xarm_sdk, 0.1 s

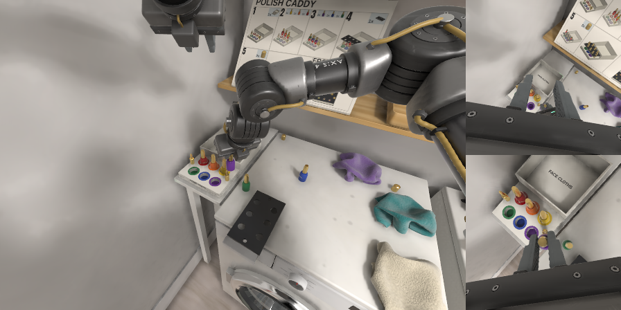R 583 -20 166, 49 16 -86, 31 -95 0, 15. L 565 38 469, 78 -8 -63, -11 -99 -1, 35. Base. Head -3 41. Camera 134 -4 557, 75 -4 -66, -5 -100 0
right.set_servo_cartesian([583.4, -20.3, 165.9, 179.9, -31.2, 18.4])
right.set_gripper_position(116)
left.set_servo_cartesian([565.4, 37.8, 468.9, -179.4, -51.2, -6.5])
left.set_gripper_position(270)
base.move(0.0, 0.0, 0.0)
head.move(-3.0, 41.3)

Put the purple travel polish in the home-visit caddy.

right.set_servo_cartesian([595.7, 23.2, 166.0, 180.3, -31.7, 21.6])
right.set_gripper_position(91)
left.set_servo_cartesian([565.3, 37.3, 468.9, -179.3, -51.2, -6.6])
head.move(-2.9, 41.2)
